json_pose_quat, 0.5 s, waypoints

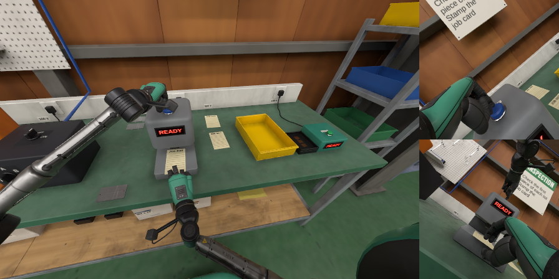R 458 54 48, 81 12 -58, 57 8 82, 19, tips 15 30 124, 24 63 125, 7 64 125, -10 40 66, -22 39 60. L 630 53 271, 56 -16 -82, -79 22 -58, 0, tips 21 -44 80, 17 -47 124, 6 -44 74, -10 -40 67, -22 -39 60. Camera 106 -16 533, 74 -14 -65, -18 -98 1
{"right": {"position": [0.458, 0.054, 0.048], "rotation": [0.302, 0.581, 0.672, 0.348], "gripper": 0.019, "thumb": [0.015, 0.030, 0.124], "index": [0.024, 0.063, 0.125], "middle": [0.007, 0.064, 0.125], "ring": [-0.010, 0.040, 0.066], "little": [-0.022, 0.039, 0.060]}, "left": {"position": [0.630, 0.053, 0.271], "rotation": [0.182, -0.575, 0.760, -0.242], "gripper": 0.000, "thumb": [0.021, -0.044, 0.080], "index": [0.017, -0.047, 0.124], "middle": [0.006, -0.044, 0.074], "ring": [-0.010, -0.040, 0.067], "little": [-0.022, -0.039, 0.060]}}

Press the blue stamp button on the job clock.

{"right": {"thumb": [0.016, 0.030, 0.124]}, "left": {"position": [0.630, 0.053, 0.258], "rotation": [0.182, -0.575, 0.759, -0.243], "index": [0.017, -0.048, 0.125], "little": [-0.022, -0.038, 0.060]}}
